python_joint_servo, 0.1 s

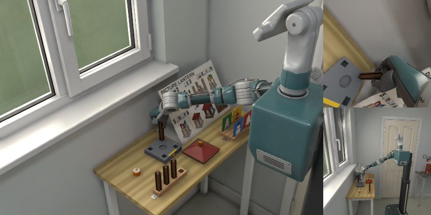R joints 53 24 -66 59 21 -58 38, 701 -186 114, -1 -30 -95, 100 1 -2, 11, tips 16 29 124, 17 65 125, 7 45 63, -10 43 56, -22 42 51. Torso joints 825. Base. Camera -240 871 1192, 54 -62 -57, -77 -64 -5
arm.servo_j([0.928, 0.422, -1.152, 1.031, 0.374, -1.008, 0.669])
arm.gripper.move(0.011)
arm.move_thumb(0.016, 0.029, 0.124)
arm.move_index(0.017, 0.065, 0.125)
arm.move_middle(0.007, 0.045, 0.063)
arm.move_ring(-0.010, 0.043, 0.056)
arm.move_little(-0.022, 0.042, 0.051)
torso.move(0.825)
base.move(0.000, 0.000, 0.000)

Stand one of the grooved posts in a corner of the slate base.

arm.servo_j([0.959, 0.449, -1.180, 1.082, 0.407, -1.044, 0.681])
arm.gripper.move(0.014)
arm.move_thumb(0.016, 0.026, 0.124)
arm.move_index(0.017, 0.067, 0.125)
arm.move_middle(0.007, 0.044, 0.067)
arm.move_ring(-0.010, 0.042, 0.059)
arm.move_little(-0.022, 0.041, 0.053)
